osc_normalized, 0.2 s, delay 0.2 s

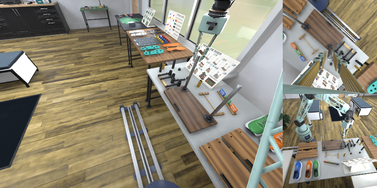R 835 355 359, 0 0 -100, 3 100 0, 30. Base. Head 37 48. Camera 43 258 731, 53 41 -74, 61 -80 0

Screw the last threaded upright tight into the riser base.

[0.000, 0.000, 0.000, -0.004, -0.004, 0.501, 0.66, 0.000, 0.000, 0.000, 0.000, 0.000]
